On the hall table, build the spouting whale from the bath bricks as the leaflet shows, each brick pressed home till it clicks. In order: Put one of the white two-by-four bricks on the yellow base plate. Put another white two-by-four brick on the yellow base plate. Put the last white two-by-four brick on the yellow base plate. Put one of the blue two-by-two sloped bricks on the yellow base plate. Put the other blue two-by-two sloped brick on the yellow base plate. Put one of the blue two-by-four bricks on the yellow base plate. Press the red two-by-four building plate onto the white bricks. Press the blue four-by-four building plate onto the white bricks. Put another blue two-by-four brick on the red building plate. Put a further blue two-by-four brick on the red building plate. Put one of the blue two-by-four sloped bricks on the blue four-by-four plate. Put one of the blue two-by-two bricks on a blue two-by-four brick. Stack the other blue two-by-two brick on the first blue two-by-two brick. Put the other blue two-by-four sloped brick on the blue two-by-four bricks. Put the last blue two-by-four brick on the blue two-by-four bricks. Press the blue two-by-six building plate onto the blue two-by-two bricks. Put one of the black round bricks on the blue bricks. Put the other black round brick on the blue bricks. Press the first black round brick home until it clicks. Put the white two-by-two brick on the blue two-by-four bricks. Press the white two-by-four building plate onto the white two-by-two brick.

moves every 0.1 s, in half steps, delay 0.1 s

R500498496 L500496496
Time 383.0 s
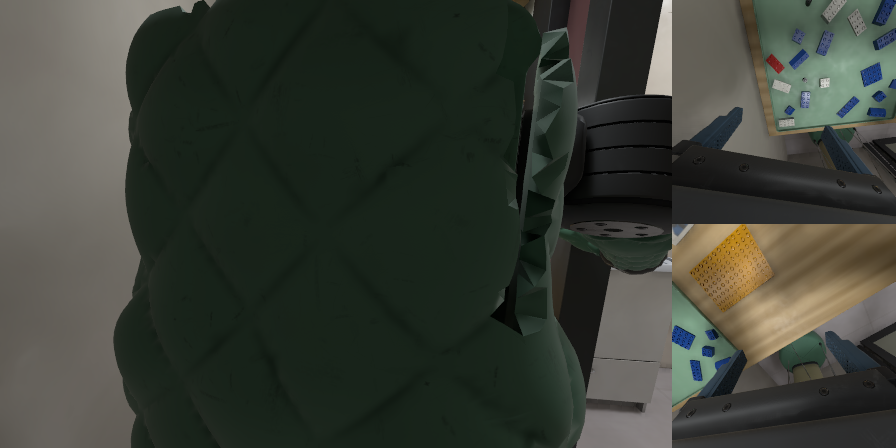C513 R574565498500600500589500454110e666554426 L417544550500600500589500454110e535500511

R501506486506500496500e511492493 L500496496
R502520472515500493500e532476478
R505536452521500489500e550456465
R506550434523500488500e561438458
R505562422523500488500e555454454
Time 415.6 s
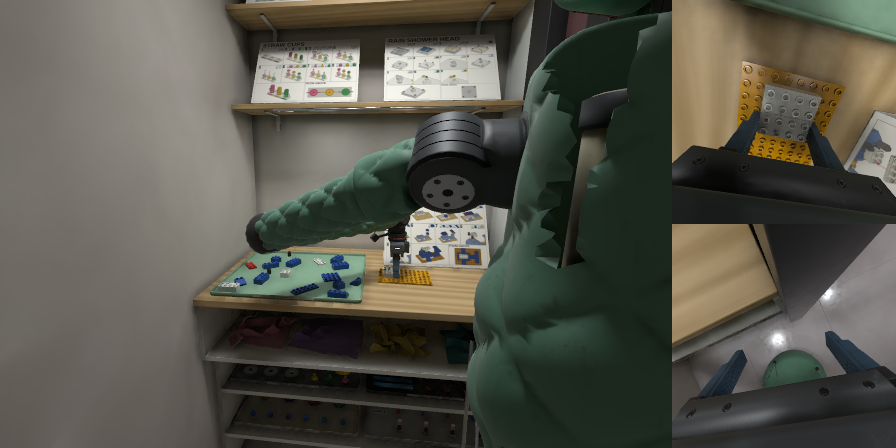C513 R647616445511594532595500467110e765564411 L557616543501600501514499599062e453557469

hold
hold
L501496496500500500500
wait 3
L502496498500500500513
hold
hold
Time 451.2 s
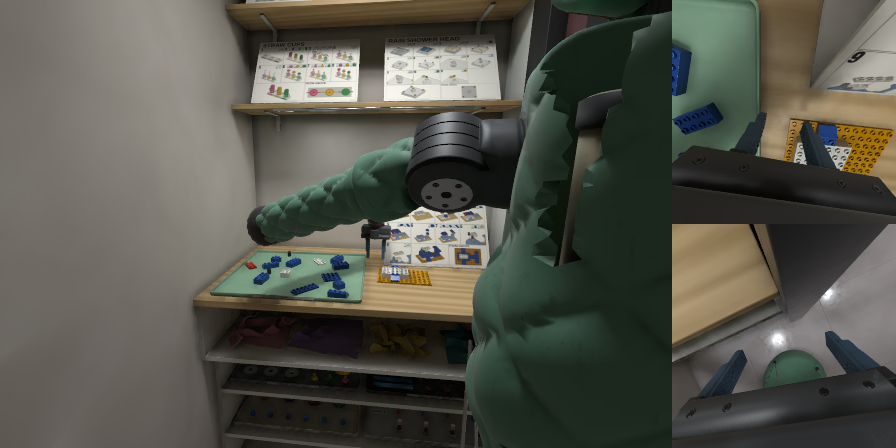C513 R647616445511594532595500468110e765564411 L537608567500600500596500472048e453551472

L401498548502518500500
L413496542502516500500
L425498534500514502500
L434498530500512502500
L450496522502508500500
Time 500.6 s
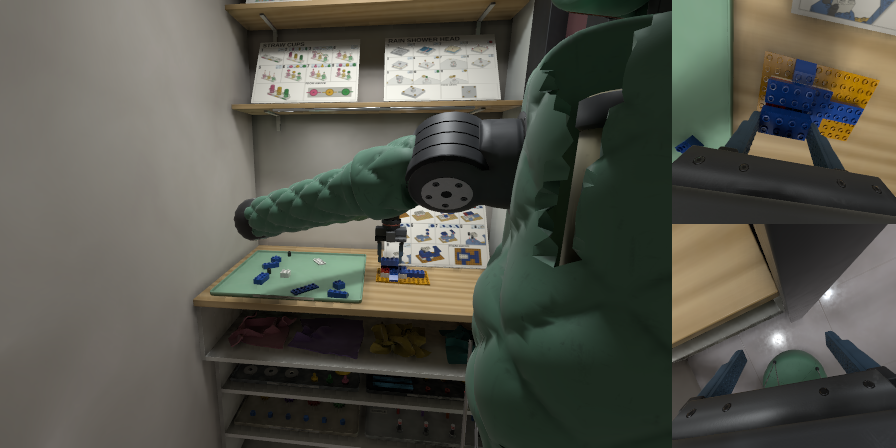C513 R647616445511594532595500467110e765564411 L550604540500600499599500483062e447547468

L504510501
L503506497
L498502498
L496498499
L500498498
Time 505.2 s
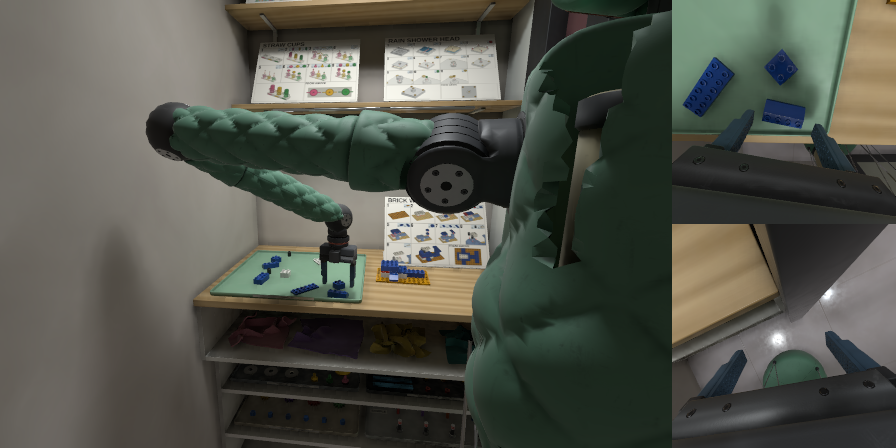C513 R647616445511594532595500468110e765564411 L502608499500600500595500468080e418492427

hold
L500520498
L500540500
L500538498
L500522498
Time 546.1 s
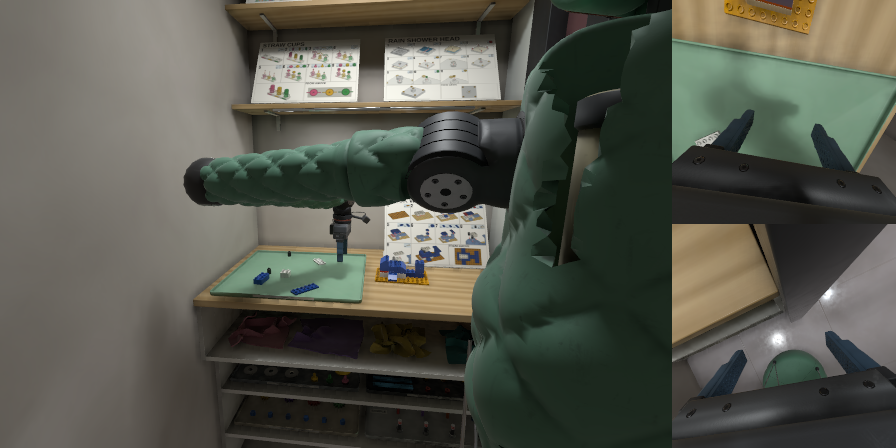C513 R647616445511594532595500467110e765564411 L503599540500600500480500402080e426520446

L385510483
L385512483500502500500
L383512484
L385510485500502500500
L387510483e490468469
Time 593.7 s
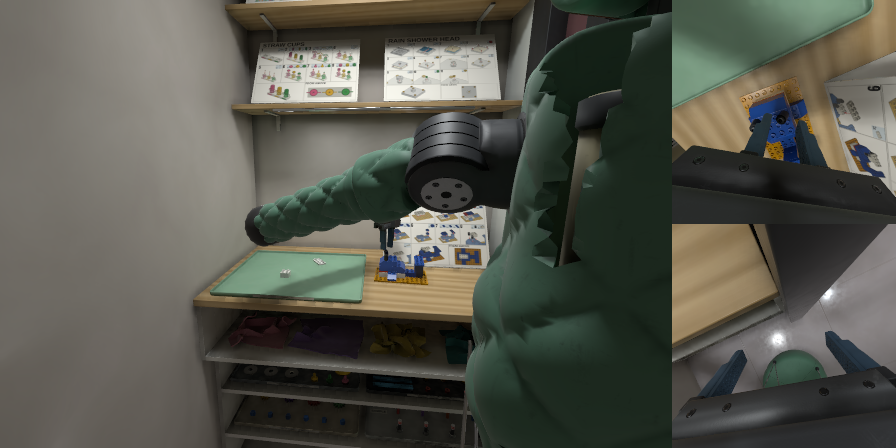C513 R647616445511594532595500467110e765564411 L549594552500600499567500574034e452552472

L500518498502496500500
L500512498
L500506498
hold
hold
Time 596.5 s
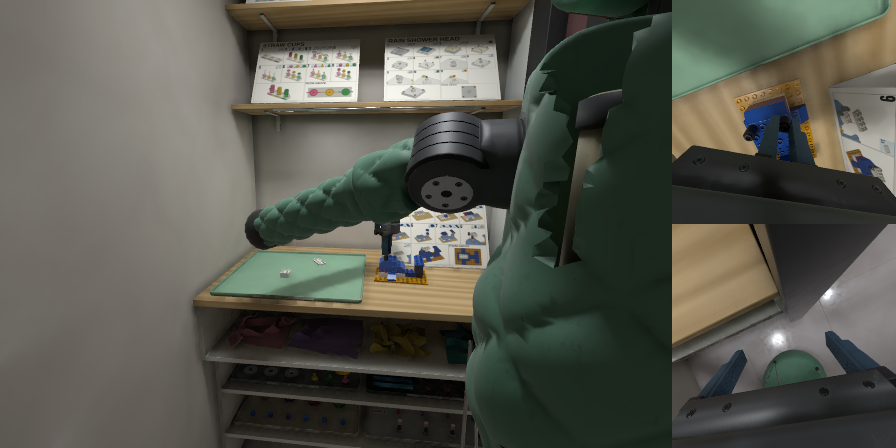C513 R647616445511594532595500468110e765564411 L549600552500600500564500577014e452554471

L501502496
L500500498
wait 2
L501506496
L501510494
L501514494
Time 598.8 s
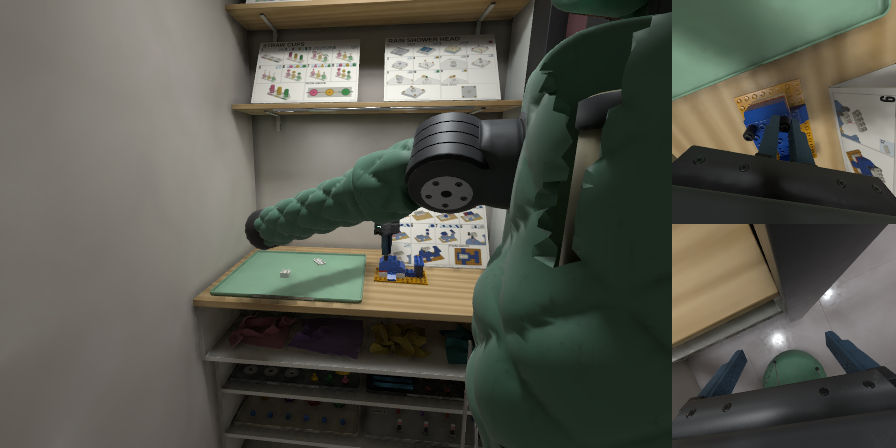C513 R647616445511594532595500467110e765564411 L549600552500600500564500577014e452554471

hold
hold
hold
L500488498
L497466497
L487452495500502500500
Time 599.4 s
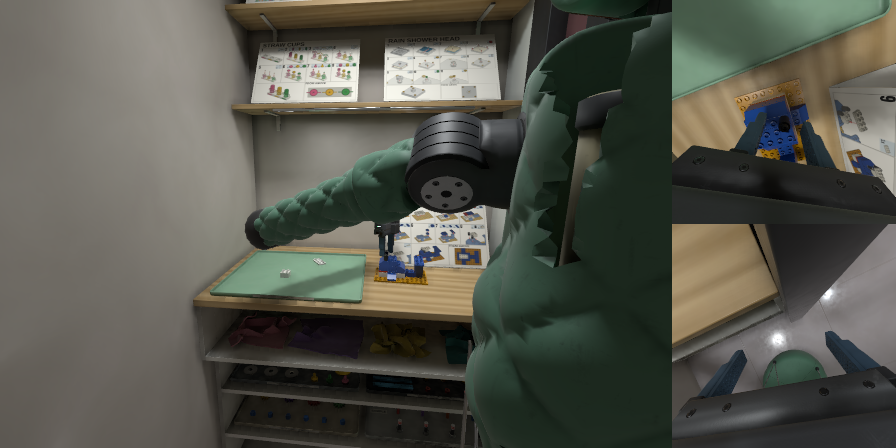C513 R647616445511594532595500468110e765564411 L549599552500600500564500577048e452554471

L471462493500508500500
L448478493500516500500
L424490491500524500500
L404498489500532500500
L390506488500536500500
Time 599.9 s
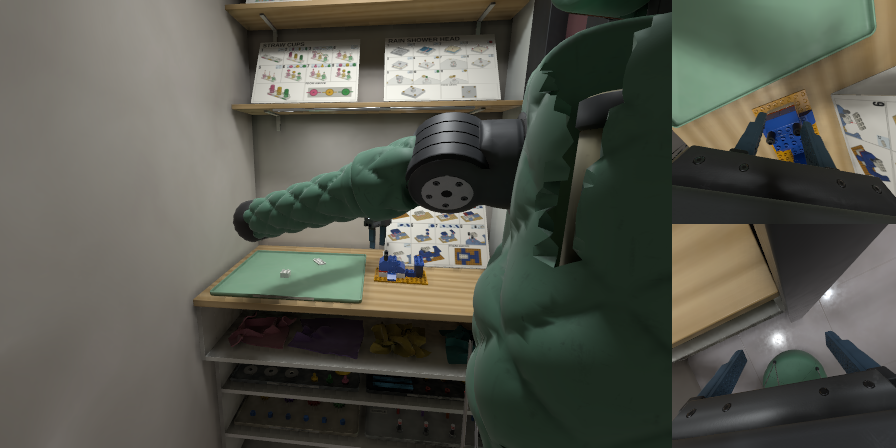C513 R647616445511594532595500468110e765564411 L537592551500600500572500569048e444546465

L376514487500540500500
L372520486500540500500
L376524487500540500500
L374524488502540500500
L374524488502540500500
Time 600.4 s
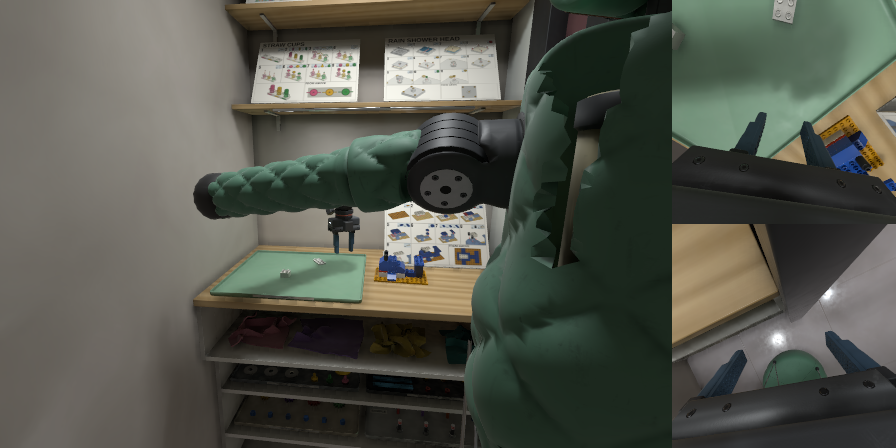C513 R647616445511594532595500467110e765564411 L508596548500600500591500542048e428527448

L374524486500540502500
L376524487500540502500
L384522487500536500500
L402518488500530500500
L418514490500524500500
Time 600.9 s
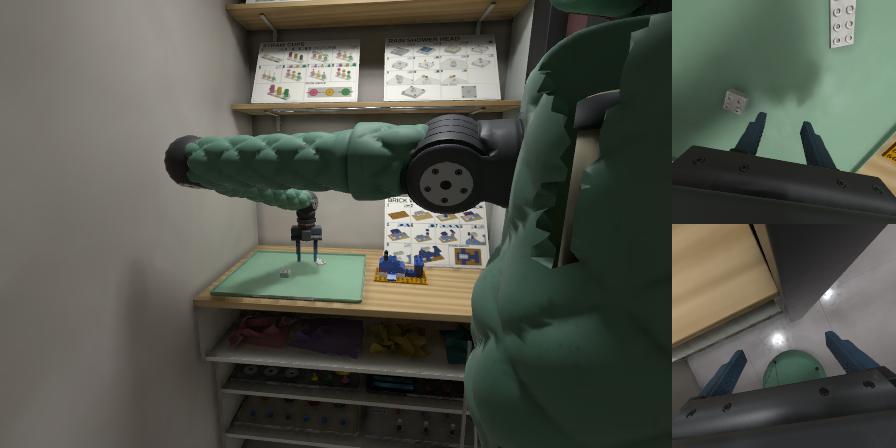C513 R647616445511594532595500467110e765564411 L471604544500600500600500503048e421506436

L438510492500516500500
L455506492502510502500
L468502495502506502500
L482500496500504500500
L493498496
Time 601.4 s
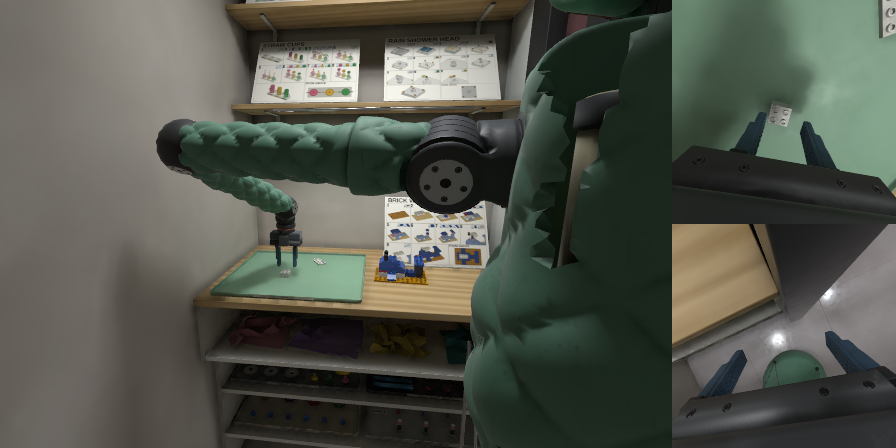C513 R647616445511594532595500467110e766564411 L455608543500600500599500488048e420499433

hold
hold
L499518496
L497538495
L498536498
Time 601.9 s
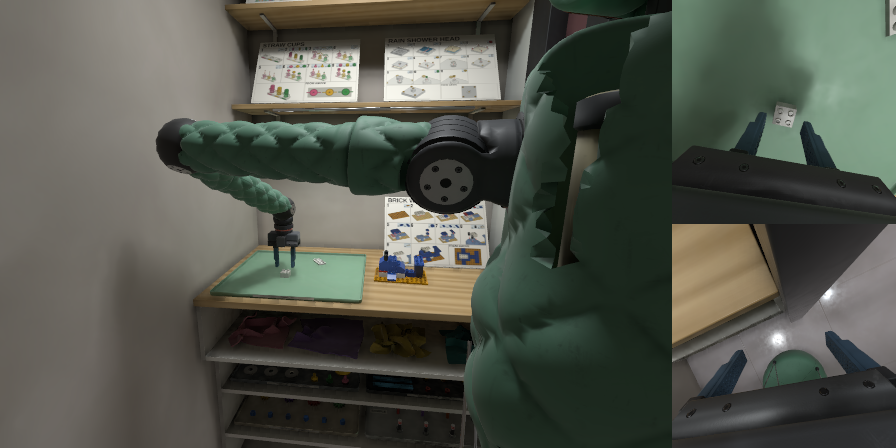C513 R647616445511594532595500468110e766564411 L453610542500600500599500487048e420500433

L500524498
hold
L501498496
hold
hold
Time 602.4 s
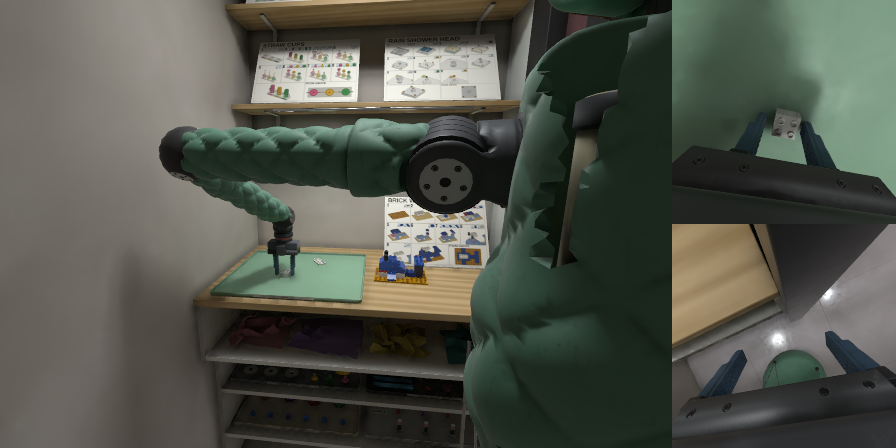C513 R647616445511594532595500468110e766564411 L453616542500600500599500487048e420503434

L500496498500500500472
hold
hold
hold
L502492498
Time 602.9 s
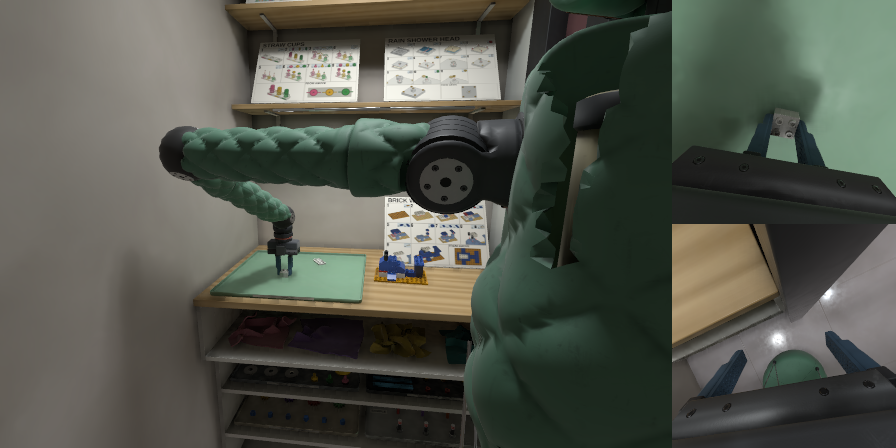C513 R647616445511594532595500467110e766564411 L453616542500600500599500487030e420503434

L505466497
L509440498
L525442497
L544458497500502500500
L564472498
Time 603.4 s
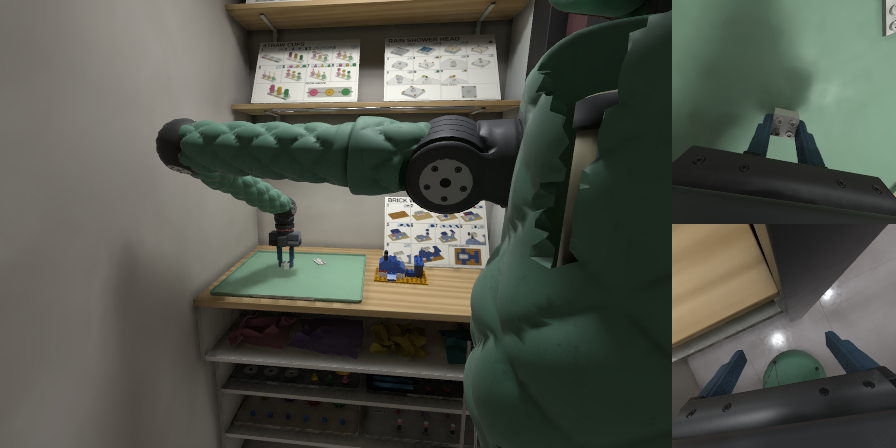C513 R647616445511594532595500467110e766564410 L455607543500600500599500487030e420499433

L582474500
L601474498
L615472499500502500500
L619470498
L621468498
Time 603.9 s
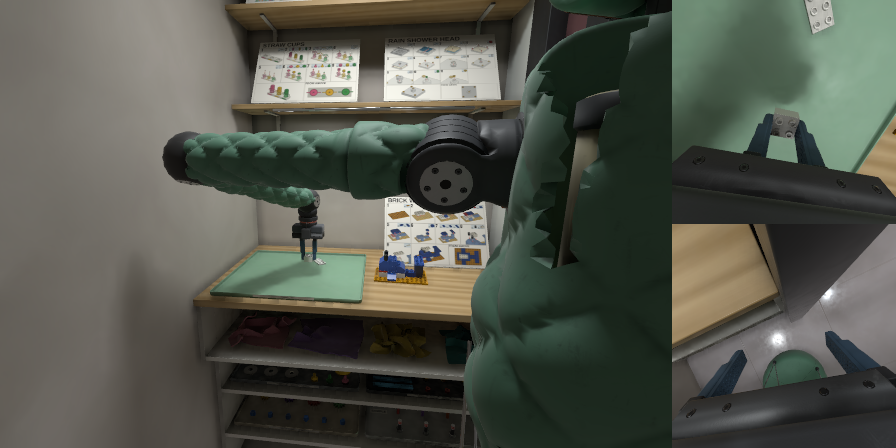C513 R647616445511594532595500467110e766564411 L479601543500600500599500486030e421508437

L617470497500502500500e530580550
L617470497
L617470499
L617472499500502500500
L619476498
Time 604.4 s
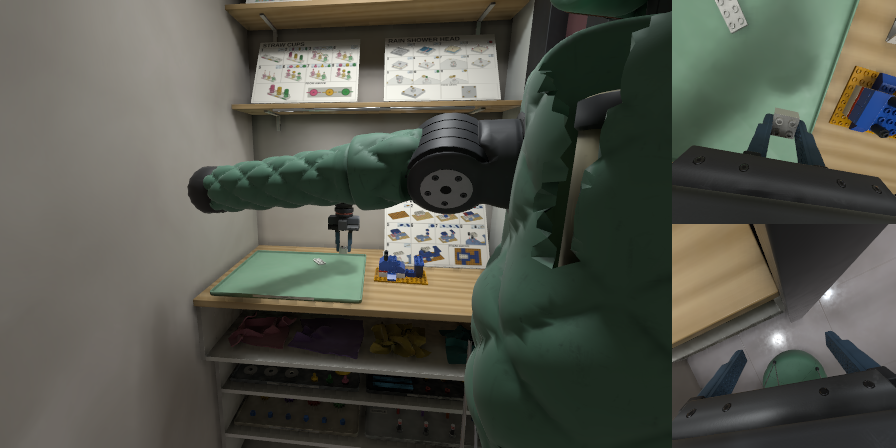C513 R647616445511594532595500468110e765564411 L511593544500600500599500485030e428527449

L617482499
L609490498500502500500
L595496499
L580496497
L564496498
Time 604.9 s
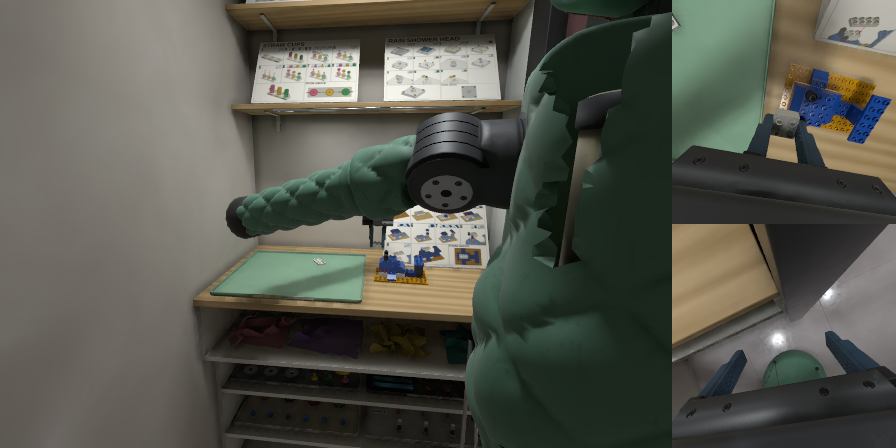C513 R647616445511594532595500468110e765564411 L541590545499600500599501483030e444546465

L548496498
L535498498
L521502497
L513506497
hold
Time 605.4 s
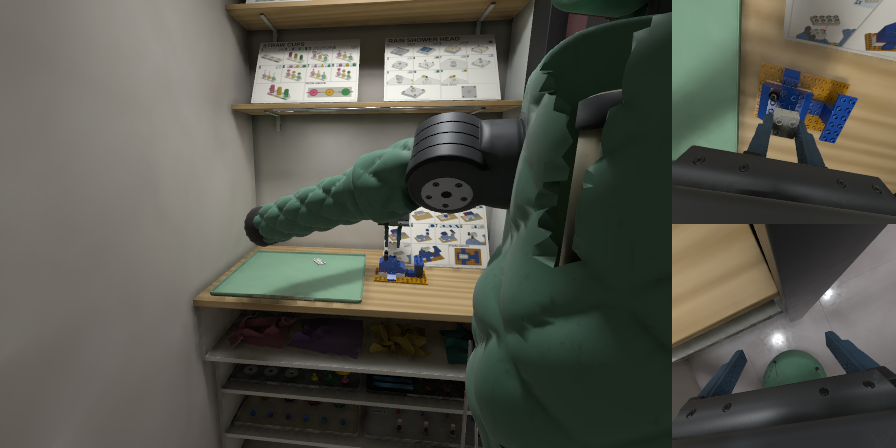C513 R647616445511594532595500468110e765564411 L553590545499600500599500483030e452552471

hold
hold
hold
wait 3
L499516496
L499536496
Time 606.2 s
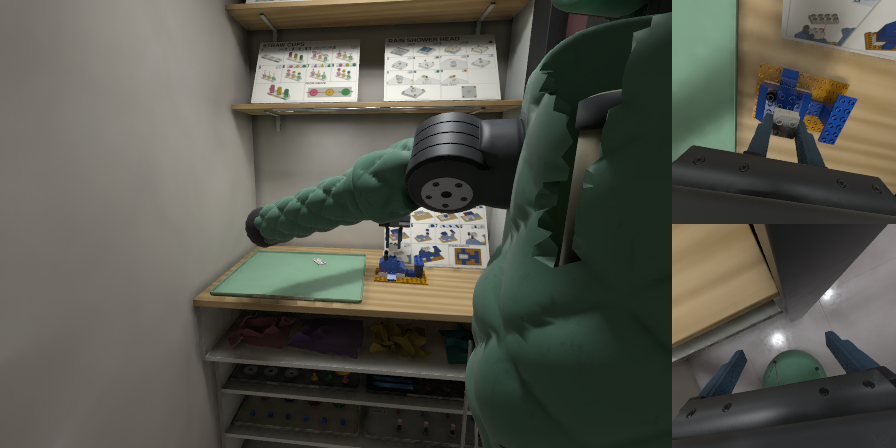C513 R647616445511594532595500467110e765564411 L554591545500600500599500483030e453553472

L498532498
L498520498
L503508497
L505506497
L503502497
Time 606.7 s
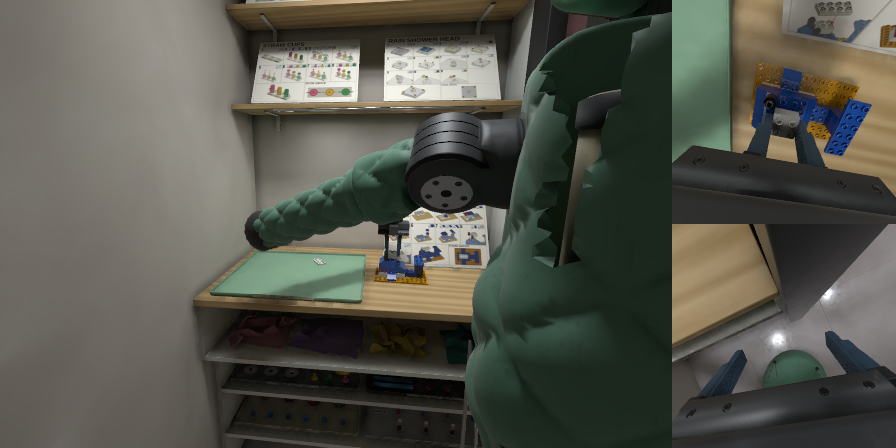C513 R647616445511594532595500467110e765564411 L553599545500600500599500483030e452555470

L497498495
L498496498
L502496500
L504498499
L501498494e505500505
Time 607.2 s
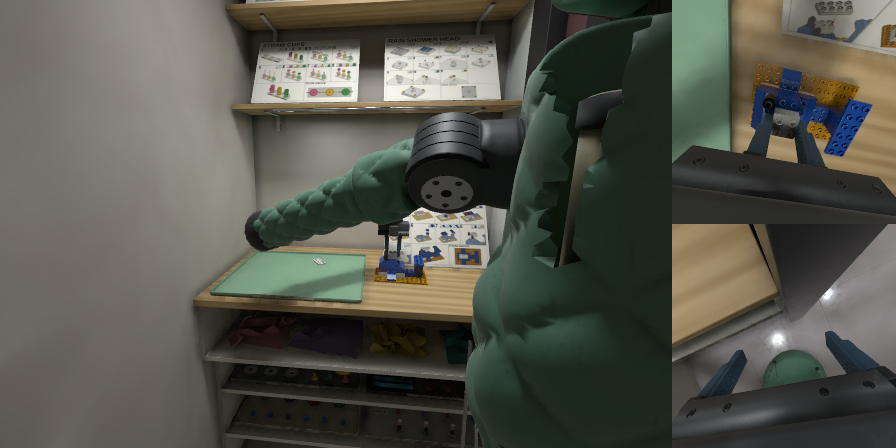C513 R647616445511594532595500467110e765564411 L553599545500600500599500483030e452555470

L502506492
L501514494
L501516496
L501512496
L500506498
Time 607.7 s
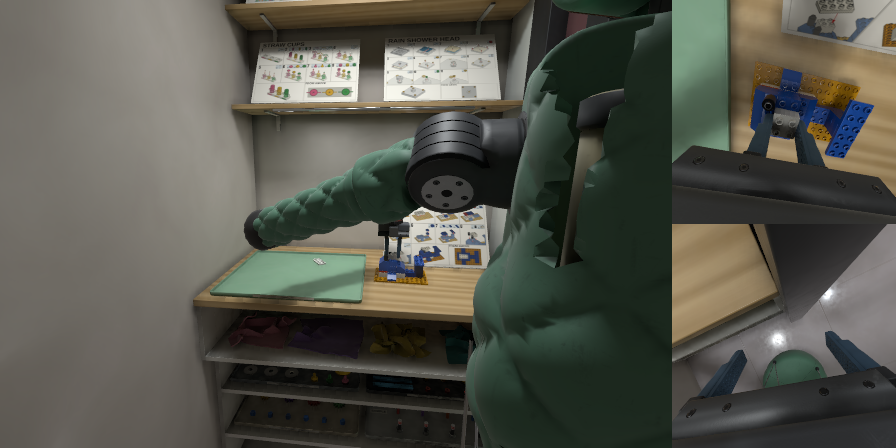C513 R647616445511594532595500467110e765564411 L553600545500600500599500483030e452555470

L500500498
L500498500
hold
hold
L501498496
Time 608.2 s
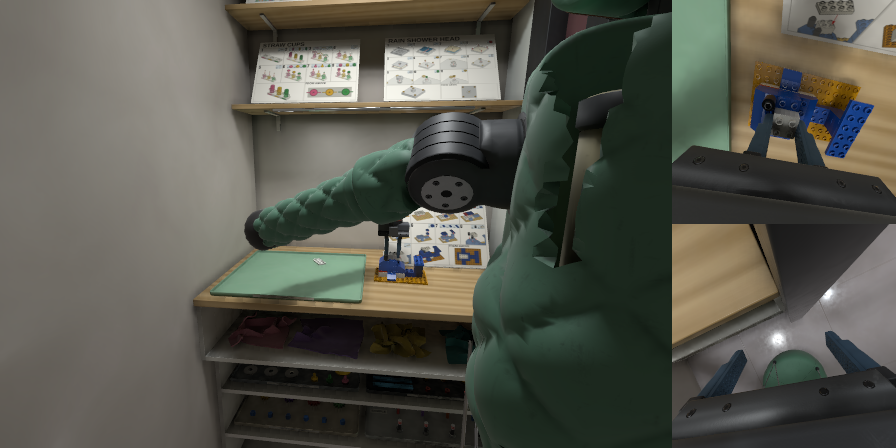C513 R647616445511594532595500468110e765564411 L553600545500600500599500483030e452555470

L501498496500500500540
L501498496500500500540
L501498496500500500540
L501496496500500500520
hold
hold
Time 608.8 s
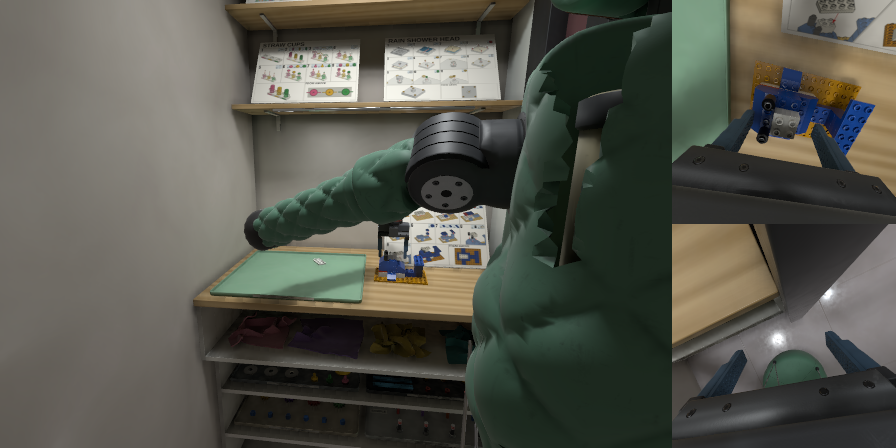C513 R647616445511594532595500467110e765564411 L553600545500600500599500483080e452555470

L500492498
L498470500
L493450503500502500500
L479452510500508500500
L463472518500516500500
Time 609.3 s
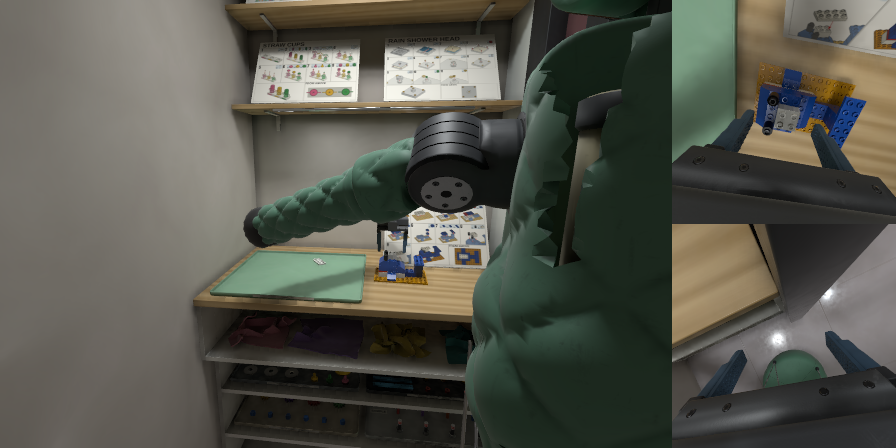C513 R647616445511594532595500467110e765564411 L552593546500600500598500482080e452553470

L442488528500524500500
L424494538500530500500
L408496547500538500500
L398500553502542500500
L394516554502544500500
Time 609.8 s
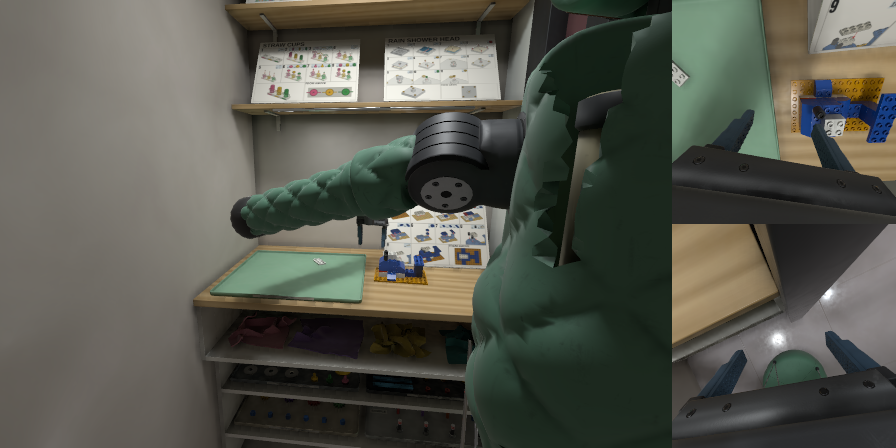C513 R647616445511594532595500468110e765564411 L532592556500600499589500455080e445545466

L391530556500544500500
L393536556500544500500
L393538556502544500500
L401536550502540500500e502498502
L410530544502536500500
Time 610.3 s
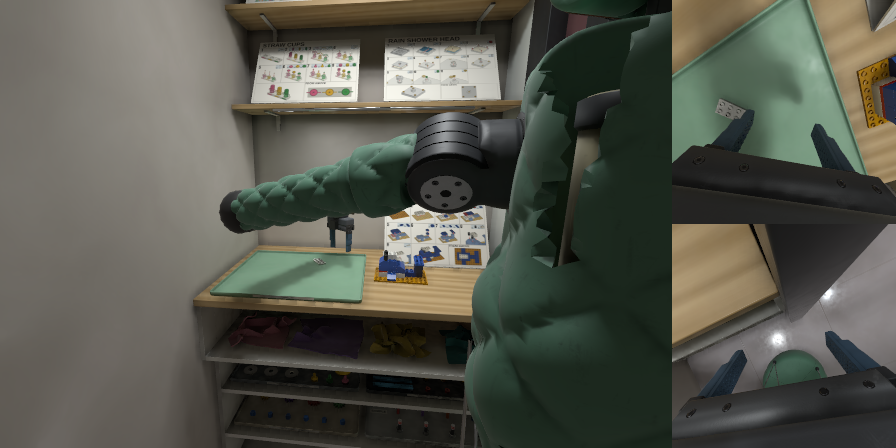C513 R647616445511594532595500467110e765564411 L503601571501600499564499423080e440540461

L424524538502528502500
L442520530502520502500
L460512522502514500500
L470508514502510500500
L482502506
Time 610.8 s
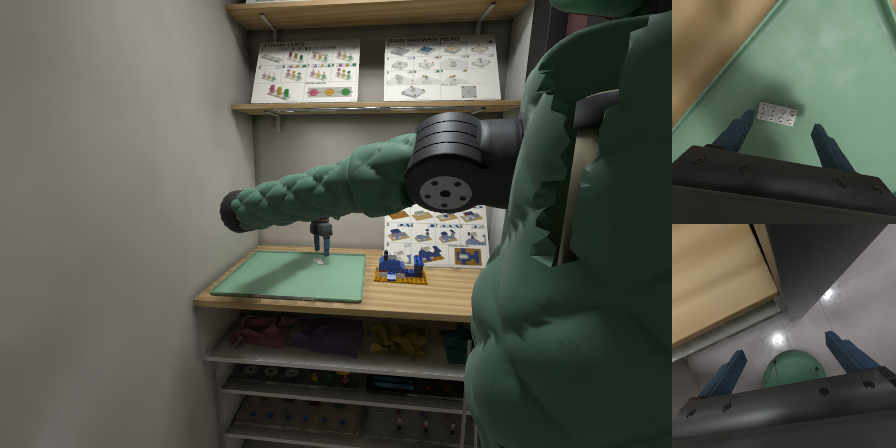C513 R647616445511594532595500468110e765564411 L485608580500600499546499411080e440540462

L491500502
hold
hold
hold
hold
L501520496
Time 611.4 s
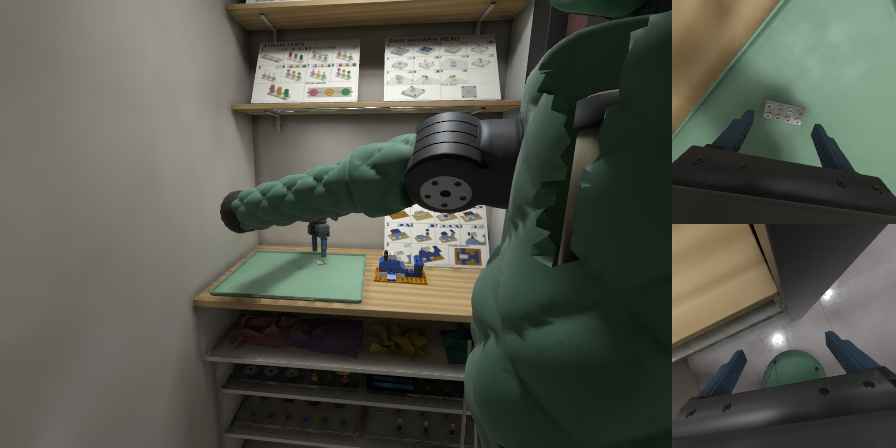C513 R647616445511594532595500468110e765564411 L483608581500600500545500411080e440540462

L501542496
L503542497
L502526498
L500510498
hold
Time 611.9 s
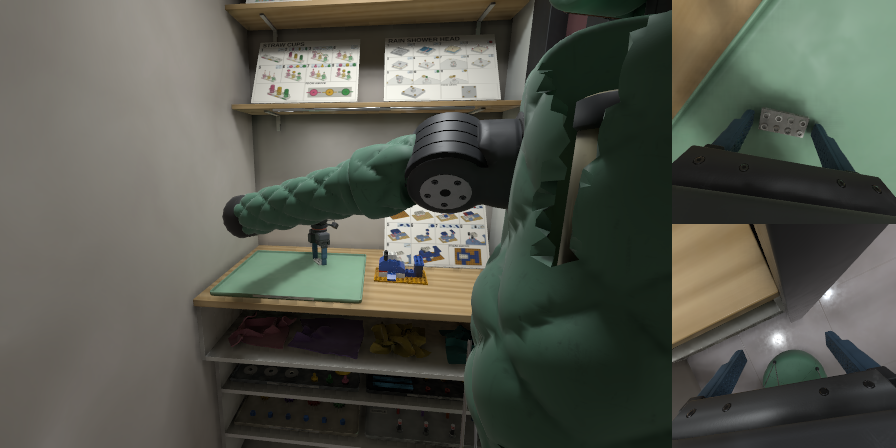C513 R647616445511594532595500467110e765564411 L483617581500600500545500411080e441544462

hold
L501496496
L501496496500500500472
L500496498
hold
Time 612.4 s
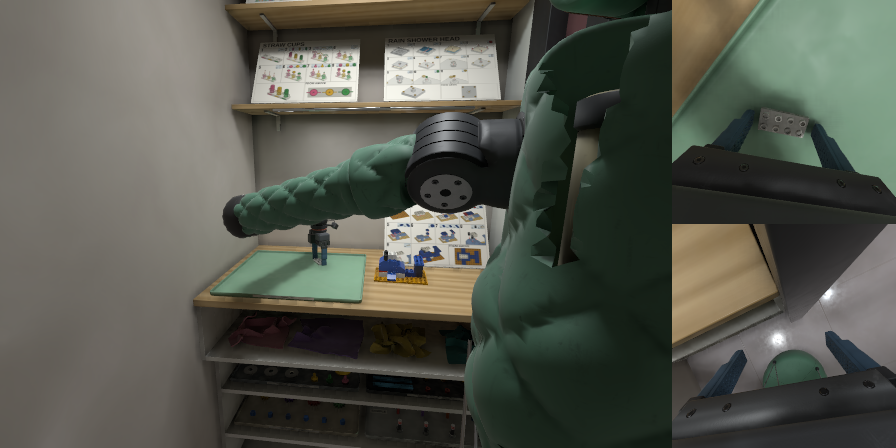C513 R647616445511594532595500467110e765564411 L483617581500600500545500411079e441544462

hold
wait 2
L501490496
L503466497
L508440493
L524440485500492500500
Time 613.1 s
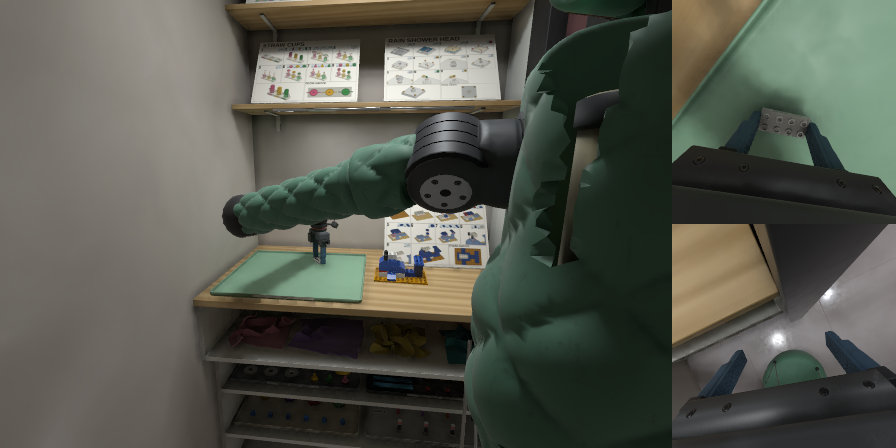C513 R647616445511594532595500467110e765564411 L483615581500600500545500411063e441543462

L542454477500484500500
L561464466500476500500
L577466458500470500500
L593462449500462500500e508502510
L605458441500456500500
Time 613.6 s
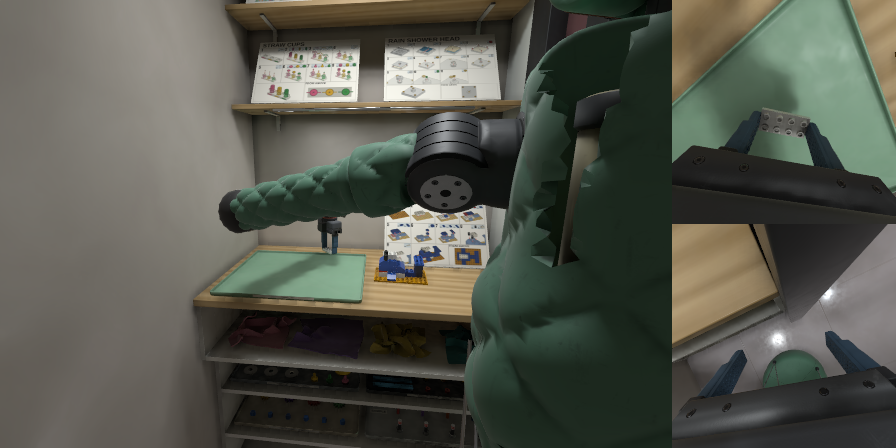C513 R647616445511594532595500467110e765564411 L496603574500600500559501420063e439540461

L607456442498456498500
L610458440498456498500
L609464442500456500500
L607472442500458500500
L600484445498460500500
